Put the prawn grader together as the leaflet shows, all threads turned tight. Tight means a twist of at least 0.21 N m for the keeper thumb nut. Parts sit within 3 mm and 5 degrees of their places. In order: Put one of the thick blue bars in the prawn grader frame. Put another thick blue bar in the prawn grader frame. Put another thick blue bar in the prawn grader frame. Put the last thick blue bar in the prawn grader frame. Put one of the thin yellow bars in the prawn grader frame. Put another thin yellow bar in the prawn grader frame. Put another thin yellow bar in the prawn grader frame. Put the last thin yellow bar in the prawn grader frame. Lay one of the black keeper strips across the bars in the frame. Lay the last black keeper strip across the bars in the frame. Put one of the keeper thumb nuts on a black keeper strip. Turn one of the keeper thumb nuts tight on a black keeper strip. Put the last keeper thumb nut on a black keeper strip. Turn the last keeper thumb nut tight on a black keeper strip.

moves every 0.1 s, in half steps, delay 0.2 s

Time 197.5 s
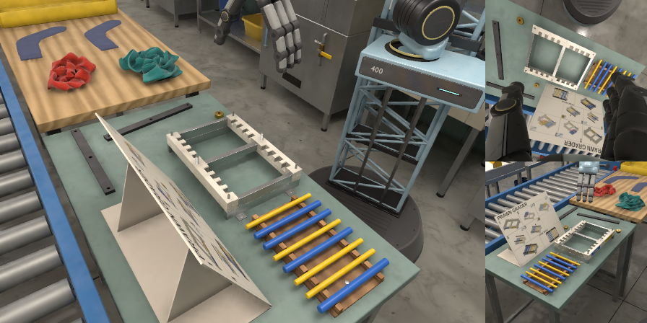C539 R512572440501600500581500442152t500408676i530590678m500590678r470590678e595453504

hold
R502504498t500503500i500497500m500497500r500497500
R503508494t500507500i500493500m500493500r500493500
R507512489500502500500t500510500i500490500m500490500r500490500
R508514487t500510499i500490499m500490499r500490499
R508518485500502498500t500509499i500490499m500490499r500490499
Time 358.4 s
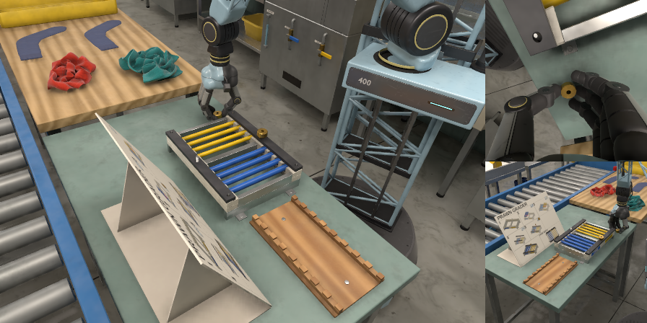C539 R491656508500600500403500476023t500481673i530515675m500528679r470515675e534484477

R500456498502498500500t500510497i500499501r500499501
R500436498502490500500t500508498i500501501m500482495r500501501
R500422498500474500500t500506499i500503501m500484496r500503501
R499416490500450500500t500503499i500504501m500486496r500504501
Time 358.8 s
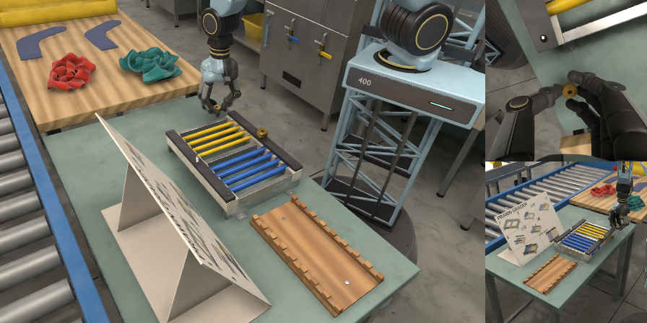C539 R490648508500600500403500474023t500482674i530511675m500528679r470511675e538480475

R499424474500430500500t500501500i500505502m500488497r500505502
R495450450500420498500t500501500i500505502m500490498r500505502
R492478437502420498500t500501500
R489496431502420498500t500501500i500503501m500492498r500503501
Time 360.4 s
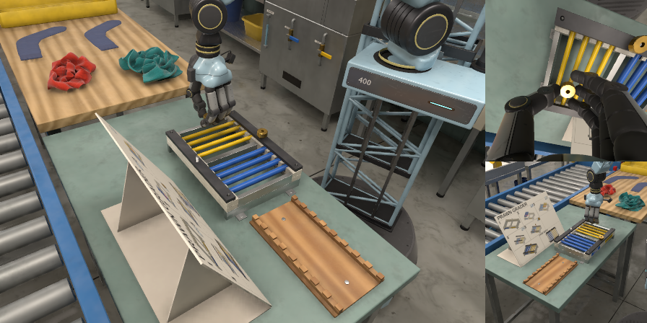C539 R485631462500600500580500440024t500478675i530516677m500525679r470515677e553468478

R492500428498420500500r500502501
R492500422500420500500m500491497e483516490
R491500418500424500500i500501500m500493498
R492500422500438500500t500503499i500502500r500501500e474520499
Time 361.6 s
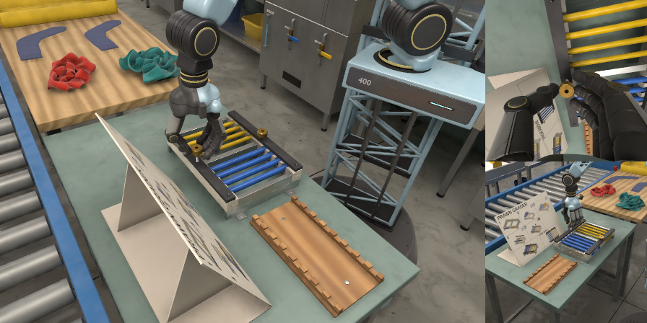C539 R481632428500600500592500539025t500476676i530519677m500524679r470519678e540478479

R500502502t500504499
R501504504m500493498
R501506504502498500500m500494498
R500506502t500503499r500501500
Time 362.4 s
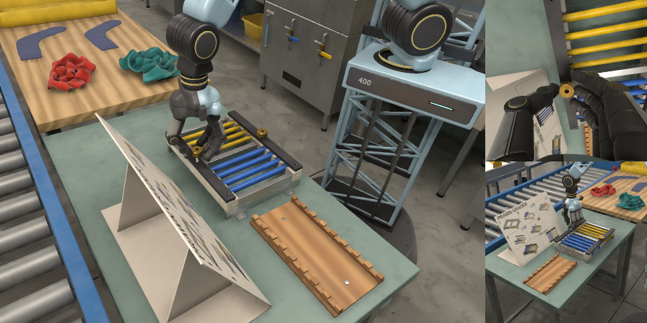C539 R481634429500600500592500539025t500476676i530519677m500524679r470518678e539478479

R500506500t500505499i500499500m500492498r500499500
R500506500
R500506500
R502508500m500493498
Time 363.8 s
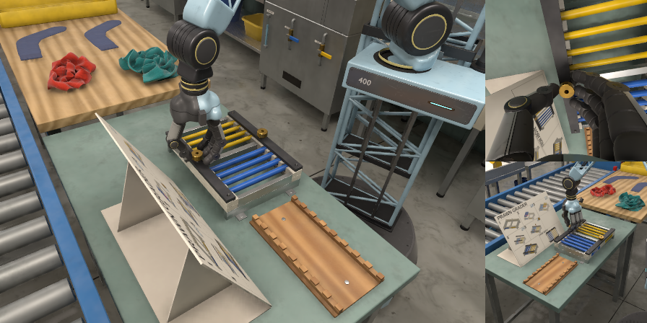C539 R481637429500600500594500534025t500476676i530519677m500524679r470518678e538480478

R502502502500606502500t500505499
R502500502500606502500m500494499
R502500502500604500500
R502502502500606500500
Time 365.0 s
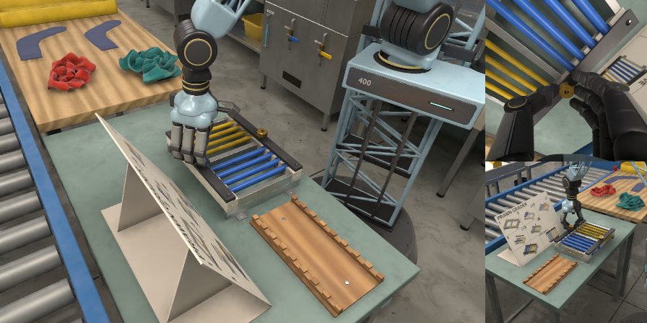C539 R481637429500600500461500408025t500476676i530519677m500524679r470518678e551478450

R501500496500604500500t500503499i500501500m500493498r500501500
R502500498500604500500t500502499
R502500498500604500500i500502500
R499500496500602500500
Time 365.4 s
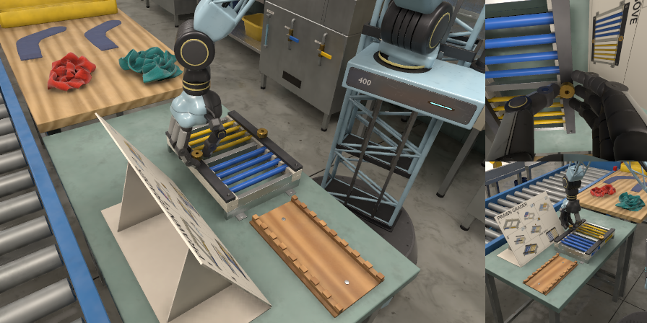C539 R482637429500600500407500462025t500477676i530518677m500525679r470517677e556480439

R500500498500600500500t500503499
R500500498500600500500t500505499i500499500m500491498r500499500
R500500498500598500500t500506498i500498500e525526446
R500500498500596500500
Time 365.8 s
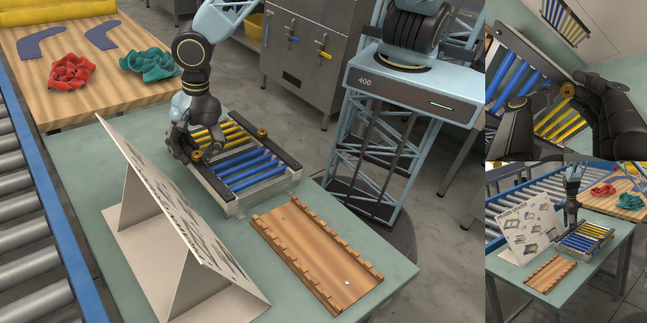C539 R481637428500600500407500537025t500476676i530519678m500525679r470518677e561484430

R500500498500596500500i500499500m500492498
R500500500500596500500t500503499i500501500m500492498r500501500
R500500500500596500500t500502499m500493498
R500500500500594502500
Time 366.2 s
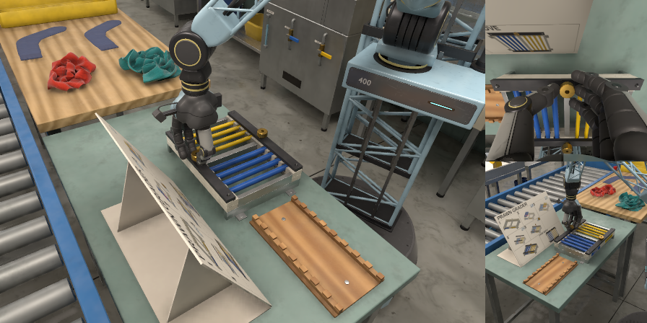C539 R481637428500600500455500589025t500477676i530518677m500525679r470517677e565489419

R500500502500594502500i500501500e520534455
R500500500500592500500t500504499m500492498
R500500500500592500500t500506499i500499500m500491498r500499500
R500500502500592500500t500507498m500491497
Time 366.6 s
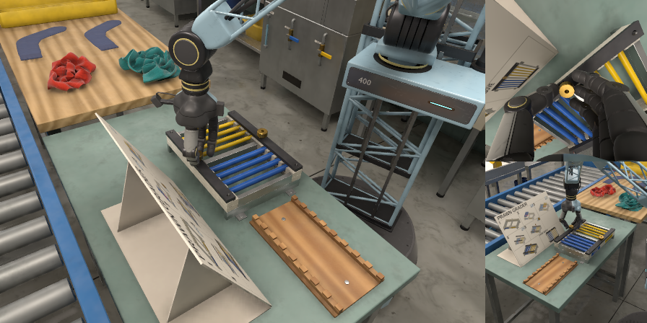C539 R481637428500600500524500597025t500476676i530519678m500524679r470518677e570495410

R500500502500582500500
R500500500500548500500t500506498m500493498e510522481
R500500500500516500500t500504499
Ri500501500m500494498r500501500
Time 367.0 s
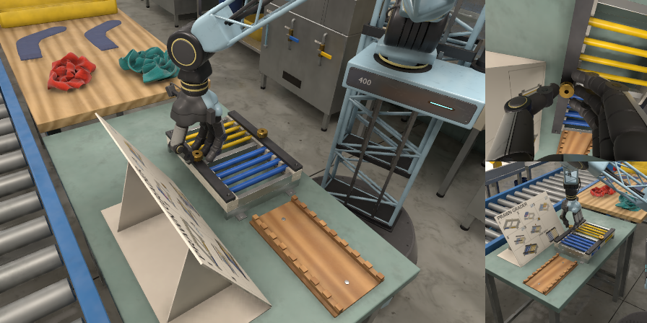C539 R481637429500600501576500565025t500476676i530518678m500524679r470517677e572502403

Rt500503499
Rt500502499m500496499
R502498500t500501500i500499500m500499500
Rt500499500i500499500m500501500
R500498500i500501500
R500498500t500499500m500501500r500501500
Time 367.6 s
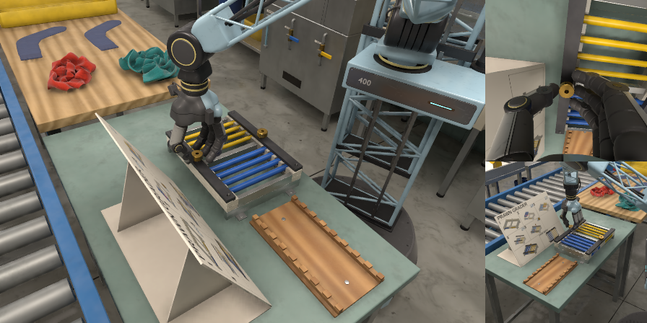C539 R481637429500600501577500563026t500475676i530519678m500525679r470518677e573504402

R500496500i500502500m500501500r500502500
R500496500500492500500t500497500i500504500m500503500r500504500
R502496502500458500500t500494499i500509500m500506499r500509500
R503496504500426500500i500509500m500504499r500509500
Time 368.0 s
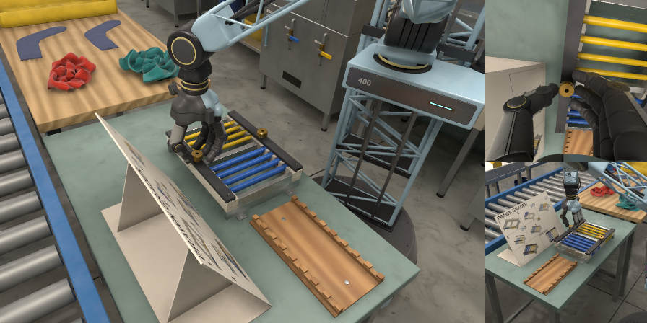C539 R481637428500600501577500564029t500474677i530520678m500526679r470520677e573503402

R501494504500410500500m500502499e486464534
R500498500500408500500r500503501
R500500500500408500500m500499500
R500500500500406500500
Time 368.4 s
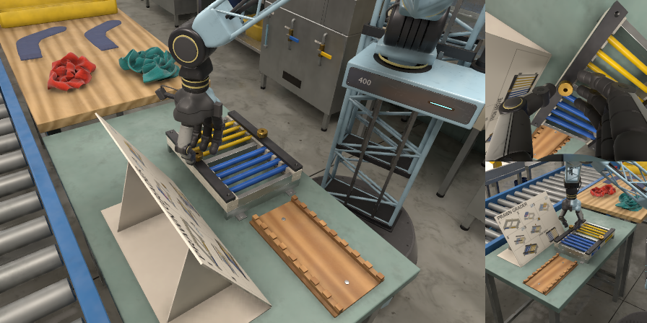C539 R481636429500600500533500594039t500469676i530529678m500530678r470528677e571498407

R500498500500404500500
R500498500502404498500e483474539
R500498500502404498500
R500500500500404500500
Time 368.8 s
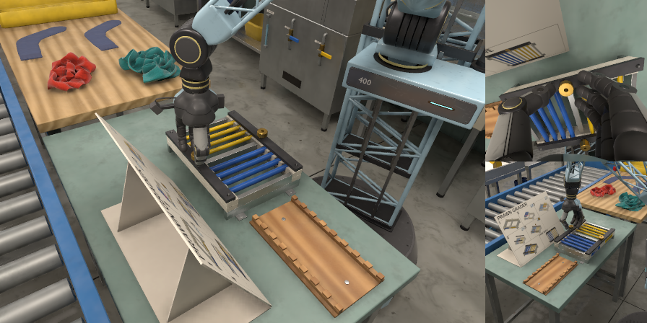C539 R481636429500600500463500593038t500468676i530529678m500530678r470529678e567490416

R500500500498402500500
R500500502500400500500e480480543
R500500500500400500500
R502500500500400498500
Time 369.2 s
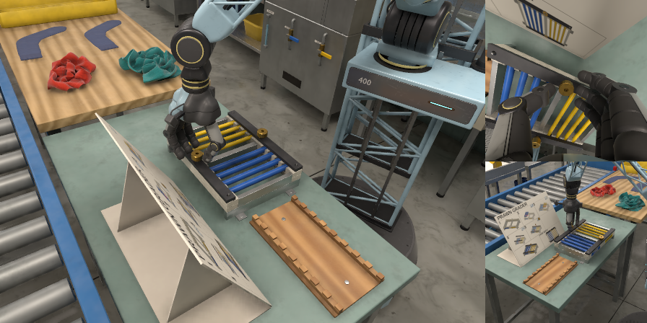C539 R481636429500600500410500544038t500468676i530529678m500530678r470529678e563485426

R500498502500400498500
R500500500500400500500
R500500498500398500500
R500498500502396500500
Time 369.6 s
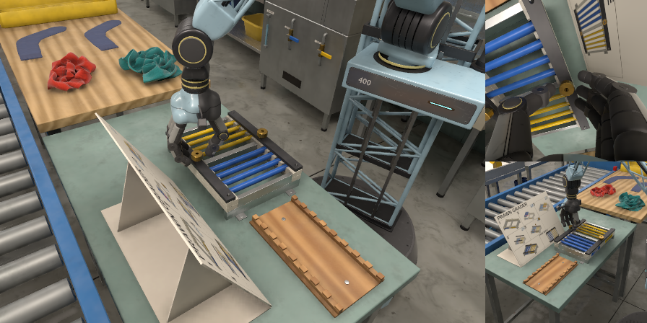C539 R481636429500600500404500471038t500468676i530529678m500530678r470529678e558481436

R500500500500396500500e481492541
R500500500500396498500
R500500500500396498500
R500500500500396500500
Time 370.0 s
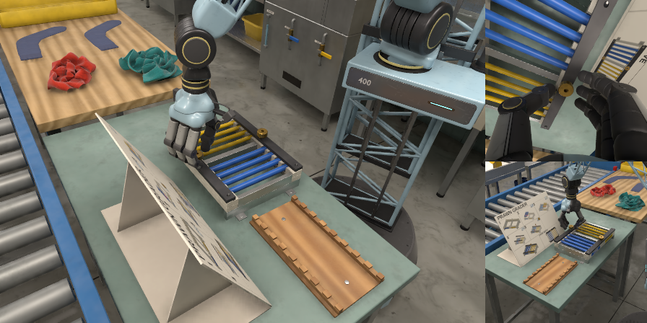C539 R481636429500600500452500412038t500468676i530529678m500530678r470529678e554478445

R500500500500396500500
R500500500500396500500
R500500500500396500500
R500498500500394500500
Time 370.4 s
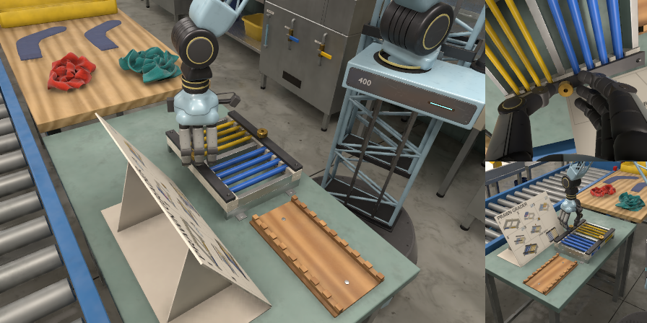C539 R481636429500600501529501404038t500468676i530529678m500530678r470529678e549477455

R500498500500394500500
R500500500500396498500e479504541
R502504500502396498500
R502506500500396500500
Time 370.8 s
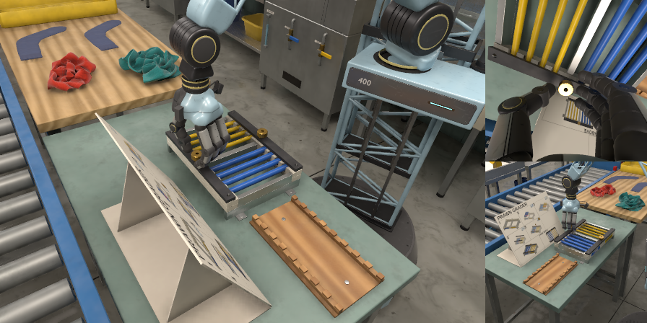C539 R481636429500600500588500453038t500468676i530529678m500530678r470529678e545477466

R500508500500416500500
R498504502500456500500
hold
hold
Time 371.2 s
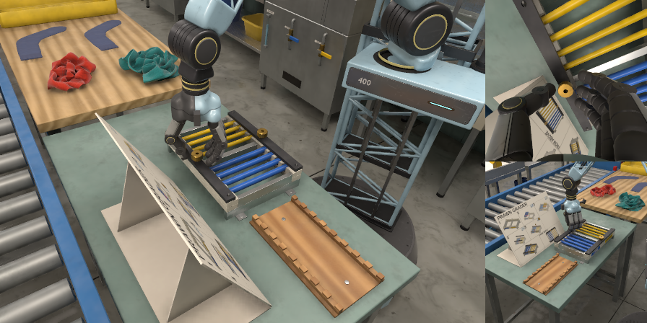C539 R481637429500600501598500518038t500468676i530529678m500530678r470529678e540479474

hold
Rt500503500i500498501m500497500r500496500
R502500498t500506500i500494501m500495500r500494500
R502500498498500500500t500505500i500496500m500495500r500494500
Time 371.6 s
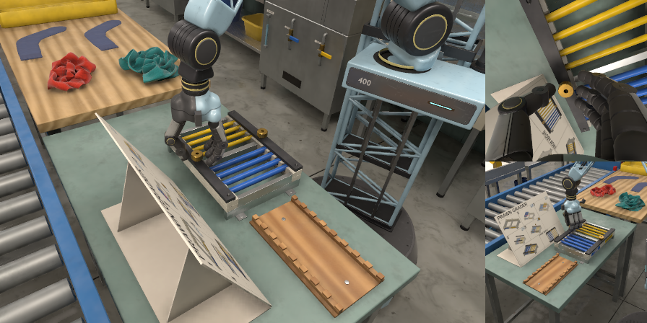C539 R481637429500600501598500520038t500468676i530529678m500529678r470529678e540479474

Rt500505500i500494500m500495500r500494500
Rt500505500i500495500m500495500
Rt500501500i500499500m500499500r500499500
Rt500510497i500496498m500495498r500496498
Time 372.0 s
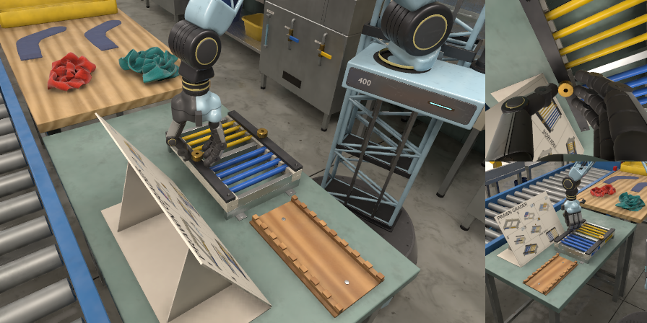C539 R481637428500600500598500520027t500473676i530523678m500524678r470522678e540479475

R500500502500508500500t500519492i500492496m500490496r500491496
R500500500500544500500t500524490i500489496m500487496r500489496
R502498500500582498500t500521491i500493498m500487496
R504498501500602498500t500521492i500495499m500484495r500494499
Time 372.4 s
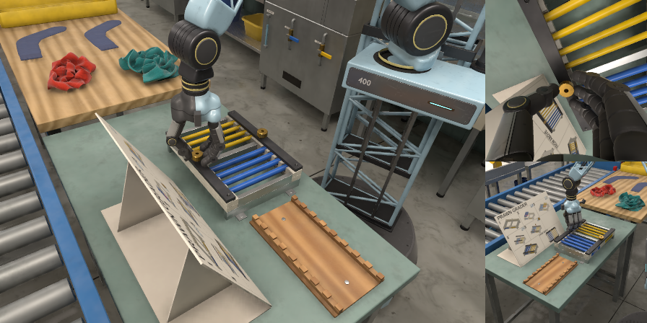C539 R481637428500600500599500514024t500477675i530517676m500524678r470515676e540479475

R506498501500608500500t500518493i500498500m500485495r500498500
R506498499500608500500t500516494i500500501m500486496r500500501
R506498499500606500500t500514495i500502501m500487496r500502501
R506498499502606500500t500512496i500503501m500489497r500503501e529498444
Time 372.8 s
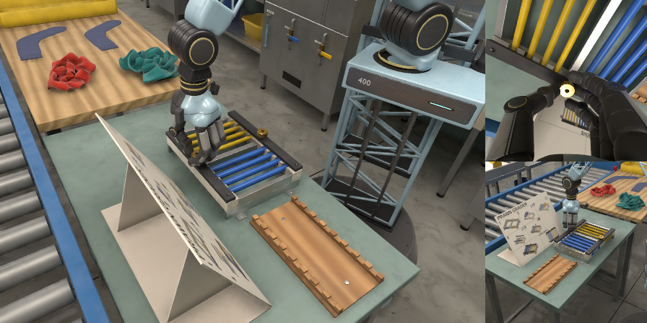C539 R481637429500600499582500443023t500477675i530511674m500524678r470509674e543478467

R506498497502606500500t500510497i500504501m500490497r500504501
R506498497500608500500t500509497
R506500497500608500500t500509497i500503501r500503501
R504500497500606500500t500508497m500491498
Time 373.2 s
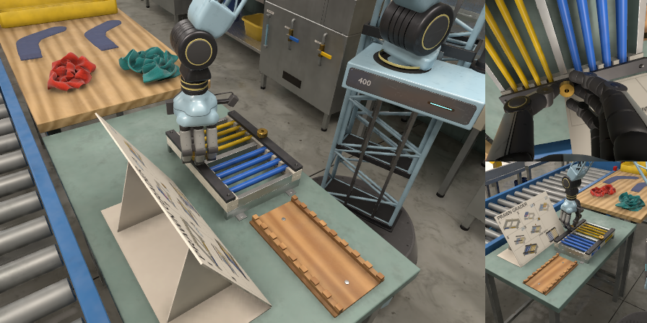C539 R481637429500600500518500402024t500477676i530514676m500524678r470512676e548478457

R503500496500606500500e525506446
R503500496500606500500t500509496m500491497
R503500496500606500500t500510497i500499500m500490497r500499500
R501498496500606500500
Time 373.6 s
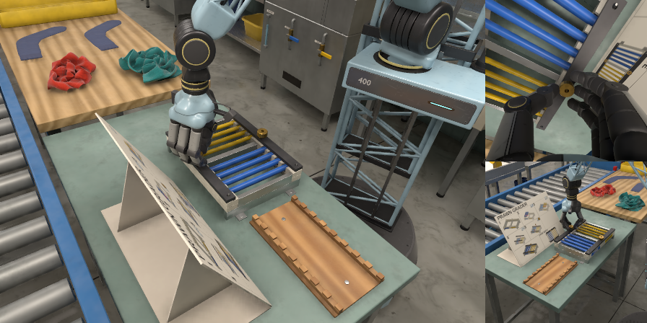C539 R481637429500600500442500418024t500476676i530516676m500524679r470514676e553479447

R501498496500604500500t500512496i500498500m500489497r500498500
R501500496500602500500e525518446
R499500496498602500500t500510497r500499500
R499500496500602500500t500508497i500502500m500491497r500502500
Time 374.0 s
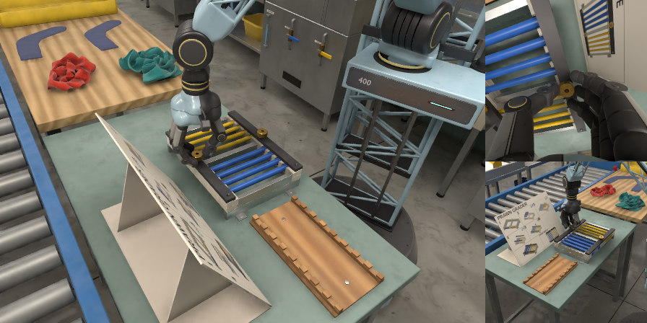C539 R481637429500600500402500482024t500477676i530515676m500524679r470513676e557481437

R499498496500602500500t500506498m500492498
R499500496500602500500t500505498i500503501m500493498r500503501
R498500498500600500500m500491498e523528448
R498498498500598500500t500507498i500500501m500490497r500500501
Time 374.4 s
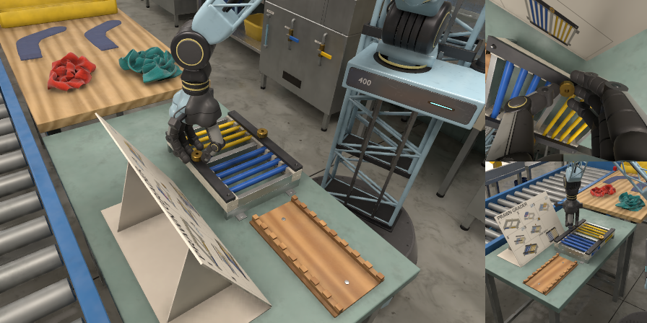C539 R482637429500600500416500554025t500477676i530516676m500525679r470514676e562485427

R498500498500598502500t500509497i500499499r500499499
R498500498500598502500m500490497
R498500500500598500500
R498500500500596500500e520536455
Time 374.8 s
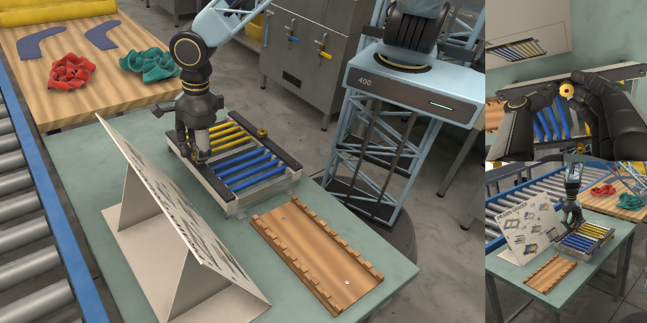C539 R481637429500600500473500596024t500476676i530516677m500524679r470514677e566491417

R500498502500594500500t500510497i500499500m500489497r500499500
R500500502500592500500
R500500502500592500500
R500500502500578500500m500490497e516534466
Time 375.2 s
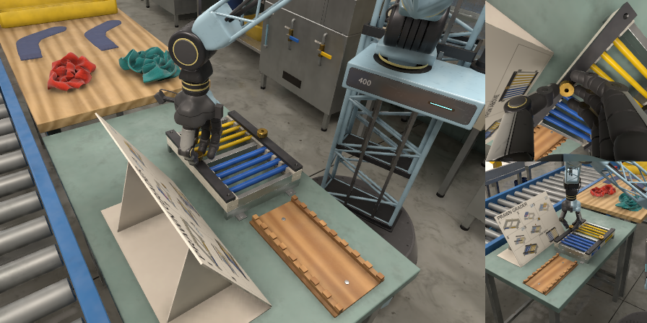C539 R481637428500600500542500591024t500476676i530516676m500524679r470514676e571498408

R500500502500544500500
Rt500509497i500501500m500491497r500501500
Rt500508498i500501501m500492498r500501501
Rt500507498m500491498
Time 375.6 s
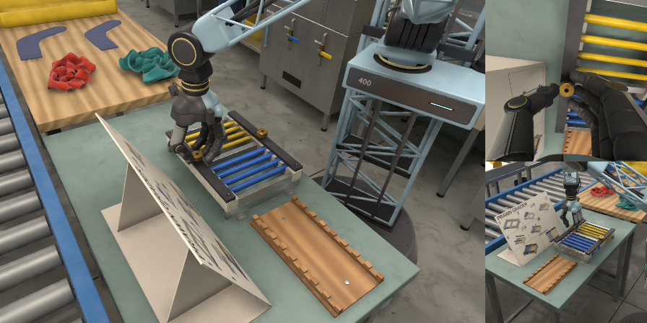C539 R481637428500600500578500563024t500476676i530515676m500524679r470513676e573504401

Rt500505498m500495498
R500498502t500501499i500499499m500499499r500499499
Rt500500499i500500499m500501500r500500499
R500496502t500499500
Ri500502500m500501500r500502500
R502496502t500499500i500502500m500501500r500502500
R502498500500486500500t500496500i500505500m500504500r500505500
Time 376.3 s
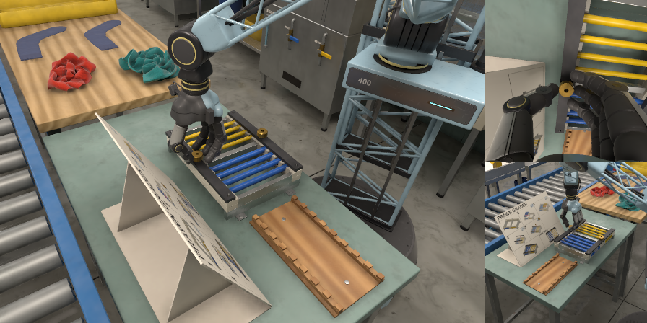C539 R481637429500600500577500563027t500474676i530516676m500525679r470514676e573504401

R500498502500452500500t500493499i500510501m500506499r500512501
R500496502500424500500t500493500i500510502m500504500r500512502
R500496502500412500500t500497500i500508502m500502500r500509502
R502498500500410500500r500505501e486470534
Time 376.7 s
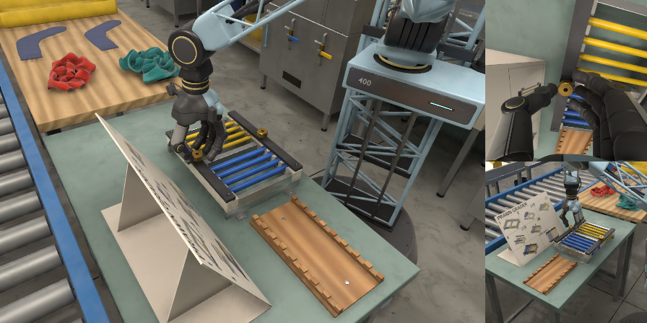C539 R481637429500600500567500575034t500471676i530521676m500528679r470519676e573501403

R500500500500408500500t500501500m500499499
R500500500500406500500
R500500500500404500500i500501500r500501500
R500500500500404500500
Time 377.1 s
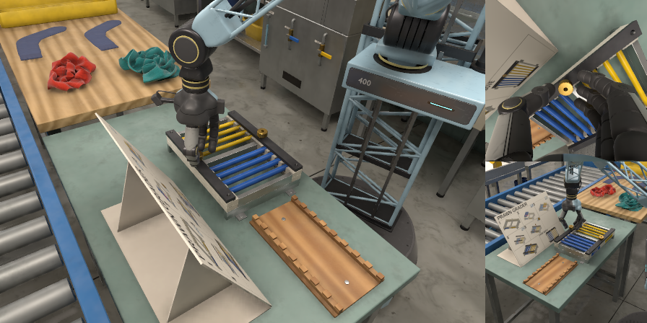C539 R481636429500600500506500600039t500467676i530529678m500530678r470528678e570494411

R500498498500404500500e481474539
R500498500500404500500
R500500500500404500500
R500500502500404500500
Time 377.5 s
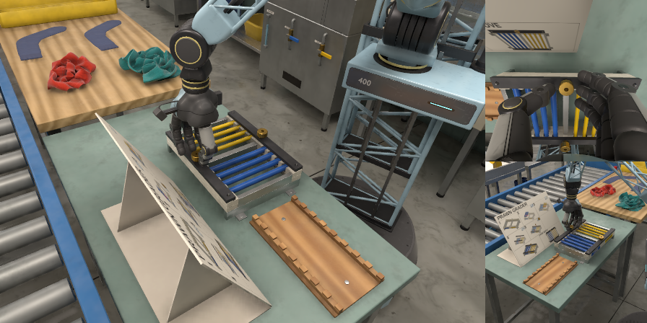C539 R481636429500600500438500579038t500468676i530529678m500529678r470529678e565488420

R500498500500402500500
R500500500500402500500e480484543
R500500500500400500500
R500500500500400500500
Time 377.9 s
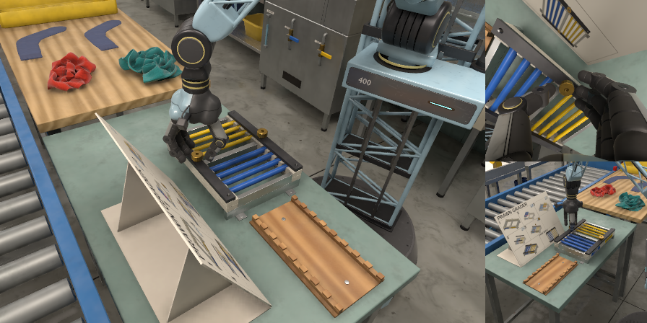C539 R481636429500600500402500517038t500468676i530529678m500529678r470529678e561483430

R500498500500398500500
R500500500500396498500
R500500500500396498500
R500498500500396500500e481492541
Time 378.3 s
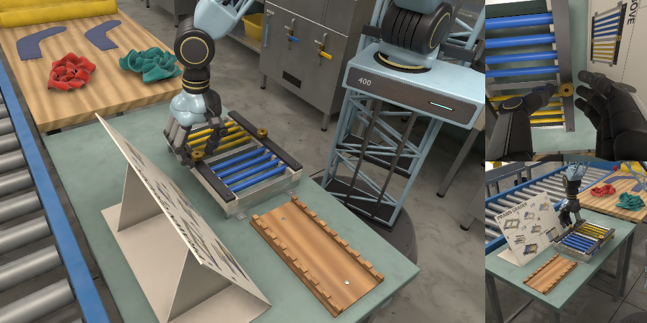C539 R481636429500600500417500445038t500468676i530529678m500529678r470529678e556479440

R500498500500396500500
R500500500500396500500
R498502500500396500500
R500500500500394500500
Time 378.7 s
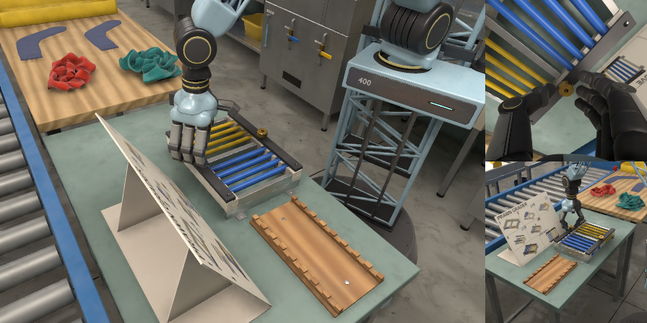C539 R482636428500600500480500402038t500468676i530529678m500529678r470529678e552478450

R502500498500394500500
R500500500500396500500
R500500500500396500500e479502541
R500500500500396500500
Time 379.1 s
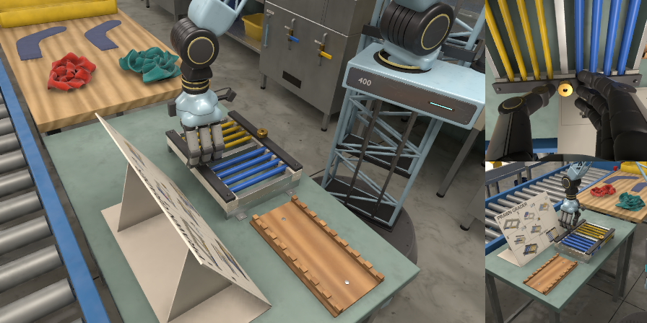C539 R481636428500600500556500417038t500468676i530529678m500529678r470529678e547477460

R502502500500396500500
R500506500500396500500
R500506500500416500500
R500504500500456500500
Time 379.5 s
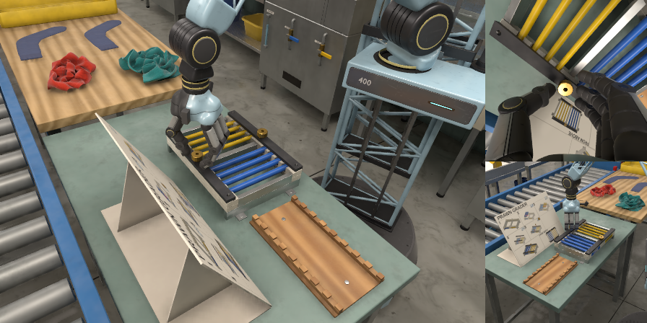C539 R481636428500600500598500481038t500468676i530529678m500529678r470529678e542478470

hold
hold
hold
Rt500503500i500496500m500498500r500497500
